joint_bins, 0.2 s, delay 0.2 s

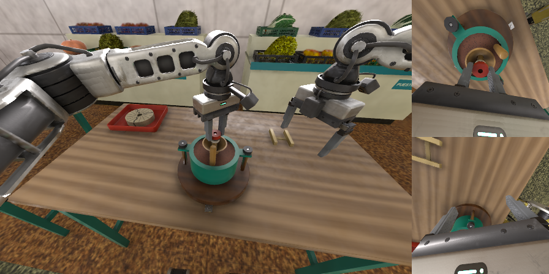R joints 122 53 -112 107 -71 88 115, 418 -238 197, 0 0 -100, -90 -43 0, 110. L joints 98 12 -85 87 -83 97 -69, 436 -3 182, 0 0 -100, -58 81 0, 34. Torso joints 379. Base. Head 3 41. Camera 124 5 440, 75 5 -66, 6 -100 0

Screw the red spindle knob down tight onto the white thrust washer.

128 128 128 128 128 128 128 255 126 128 131 128 126 130 44 0 128 128 128 128 128 128
